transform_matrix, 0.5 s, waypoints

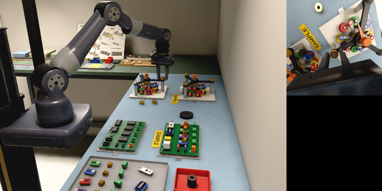R 470 440 90, 0 0 -100, -96 28 0, 33. Base. Camera 570 -952 540, -14 92 -37, 99 14 -3
matrix: -0.277 -0.961 0.004 0.470 -0.961 0.277 0.001 0.440 -0.002 -0.004 -1.000 0.090; gripper: 0.033
base: 0.000 0.000 0.000

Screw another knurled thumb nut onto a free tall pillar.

matrix: 0.037 -0.999 0.003 0.463 -0.999 -0.037 0.001 0.411 -0.001 -0.003 -1.000 0.111; gripper: 0.038
